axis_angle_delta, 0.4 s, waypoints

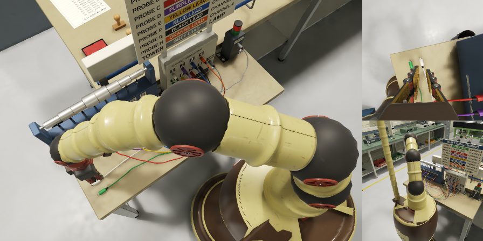R 461 477 93, 0 6 -100, 98 -17 -1, 19. Camera 146 345 986, 32 -25 -92, -58 -81 2

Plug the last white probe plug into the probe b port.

position: 0.0 0.5 -3.0; rotation: 0.02 0.00 1.00 11.6
